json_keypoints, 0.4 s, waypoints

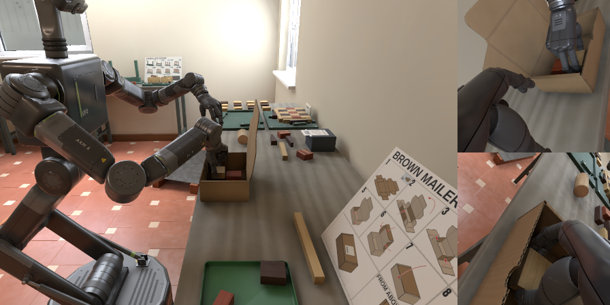R 490 44 819, 14 0 -99, 3 100 0, 50, tips 15 12 124, 24 77 125, 7 78 125, -10 42 56, -22 42 51. L 461 249 934, 13 -17 -98, -61 77 -21, 96, tips 15 12 123, 24 -105 125, 6 -106 125, -10 -40 66, -22 -39 60. Base. Camera 556 -932 1304, -2 92 -39, 100 1 -2
{"right": {"points": [473.4, 44.1, 937.4, 488.9, 8.4, 818.6, 490.9, 78.7, 818.5], "thumb": [15.3, 12.1, 124.5], "index": [23.7, 77.0, 125.4], "middle": [6.7, 77.8, 125.4], "ring": [-10.3, 42.1, 55.8], "little": [-22.0, 42.0, 50.7]}, "left": {"points": [444.8, 269.0, 1051.0, 425.7, 293.7, 921.5, 495.9, 204.6, 946.1], "thumb": [14.8, 12.3, 122.9], "index": [23.7, -104.6, 124.7], "middle": [6.4, -106.0, 125.2], "ring": [-9.8, -39.9, 66.4], "little": [-21.6, -39.1, 59.7]}, "base": [0.0, 0.0, 0.000]}

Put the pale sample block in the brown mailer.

{"right": {"points": [472.9, 43.9, 923.8, 489.0, 15.2, 805.1, 490.6, 71.0, 805.0], "thumb": [17.2, 39.4, 119.4], "index": [22.7, 62.8, 122.4], "middle": [6.2, 63.7, 121.5], "ring": [-10.5, 42.3, 55.6], "little": [-21.6, 42.0, 50.6]}, "left": {"points": [444.9, 268.8, 1051.0, 425.7, 293.6, 921.5, 495.9, 204.6, 945.9], "thumb": [14.7, 11.8, 122.7], "index": [23.8, -106.2, 124.4], "middle": [6.4, -106.2, 125.1], "ring": [-9.8, -39.7, 67.1], "little": [-21.4, -39.1, 59.6]}, "base": [0.1, 0.0, 0.000]}
